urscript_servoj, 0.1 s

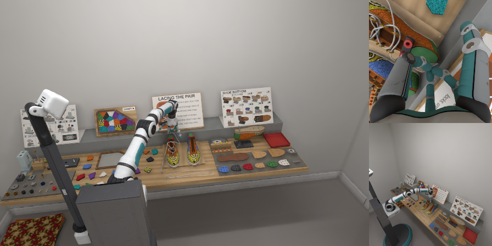R joints 25 60 43 8 77 -4, 738 -282 155, 7 12 -99, 91 -40 2, 4, tips 0 -9 132, 89 -29 145, 7 7 134, -7 8 134, -92 -30 144. Torso joints 693. Base. Camera -833 -279 1203, 85 -6 -53, -10 -99 -5
servoj([0.4433, 1.0394, 0.7484, 0.1472, 1.3389, -0.0625])
rq_move(249)
set_thumb([0.000, -0.009, 0.132])
set_index([0.089, -0.029, 0.145])
set_middle([0.007, 0.007, 0.134])
set_ring([-0.007, 0.008, 0.134])
set_little([-0.092, -0.030, 0.144])
set_torso([0.693])
set_base([0.000, 0.000, 0.0000])

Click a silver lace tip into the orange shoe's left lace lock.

servoj([0.4462, 1.0327, 0.7462, 0.1155, 1.3401, -0.0498])
rq_move(255)
set_thumb([0.000, -0.006, 0.129])
set_index([0.090, -0.028, 0.145])
set_middle([0.003, 0.004, 0.130])
set_ring([-0.003, 0.004, 0.130])
set_little([-0.090, -0.029, 0.145])
set_base([0.000, 0.000, 0.0005])
